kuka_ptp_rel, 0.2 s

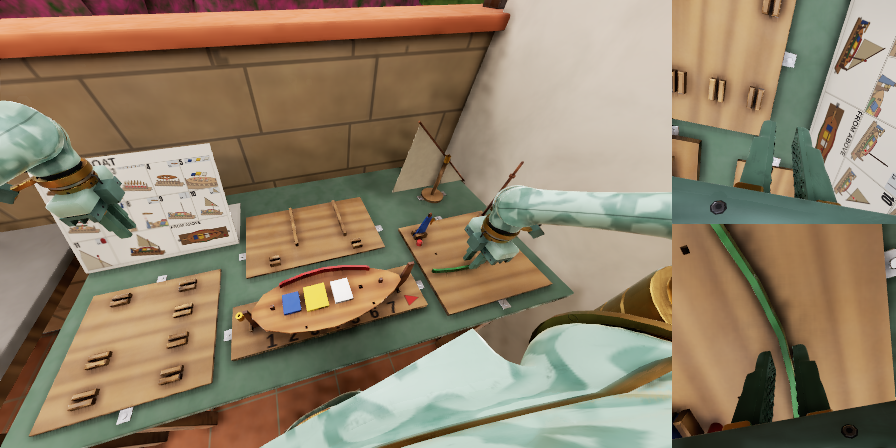R joints 90 98 -116 113 96 -70 -40, 283 -502 42, 0 0 -100, -98 22 0, 17. L joints 92 31 -81 64 121 -115 -29, 601 253 200, 0 0 -100, 99 -16 0, 16. Torso joints 345. Base. Head -24 49. Camera 135 -32 567, 60 -27 -75, -41 -91 0

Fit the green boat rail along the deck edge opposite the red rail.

R: PTP_REL {A1 -1.32, A2 -1.60, A3 -1.52, A4 -1.39, A5 -1.83, A6 3.51, A7 -0.36}
